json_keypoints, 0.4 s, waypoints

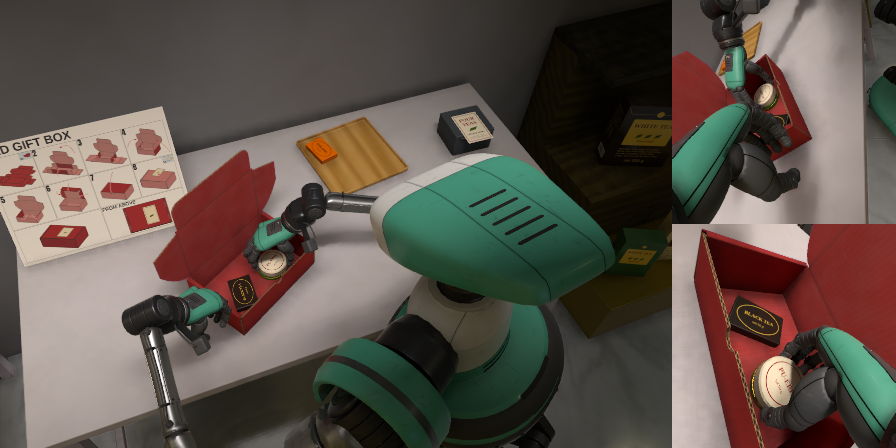R 507 -45 36, 0 0 -100, 69 72 0, 62, tips 16 8 125, 21 85 126, 4 85 125, -12 79 122, -27 81 109. L 445 192 123, 1 0 -100, -6 100 0, 28, tips 15 -25 124, 21 -68 125, 4 -69 126, -13 -69 122, -27 -70 109. Base. Camera -86 480 1174, 38 -49 -78, -78 -62 1
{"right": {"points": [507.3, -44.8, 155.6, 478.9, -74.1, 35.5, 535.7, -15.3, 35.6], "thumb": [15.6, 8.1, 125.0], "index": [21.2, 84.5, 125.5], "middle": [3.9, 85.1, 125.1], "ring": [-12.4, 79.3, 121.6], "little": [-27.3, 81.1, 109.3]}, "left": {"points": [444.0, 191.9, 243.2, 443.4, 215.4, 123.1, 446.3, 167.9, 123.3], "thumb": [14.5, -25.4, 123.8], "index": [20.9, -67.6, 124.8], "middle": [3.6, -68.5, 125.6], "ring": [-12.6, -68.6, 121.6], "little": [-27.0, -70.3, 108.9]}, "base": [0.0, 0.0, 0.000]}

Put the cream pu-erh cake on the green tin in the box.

{"right": {"points": [507.8, -44.8, 153.2, 478.7, -74.8, 33.2, 536.7, -14.7, 33.1], "thumb": [15.8, 6.8, 125.0], "index": [21.0, 86.1, 125.5], "middle": [3.9, 86.2, 125.2], "ring": [-12.4, 80.8, 121.6], "little": [-27.3, 82.6, 109.3]}, "left": {"points": [444.3, 191.9, 242.9, 443.6, 215.4, 122.8, 446.5, 167.7, 123.0], "thumb": [14.6, -25.3, 123.8], "index": [20.9, -67.7, 124.8], "middle": [3.6, -68.5, 125.7], "little": [-27.2, -70.2, 108.9]}}
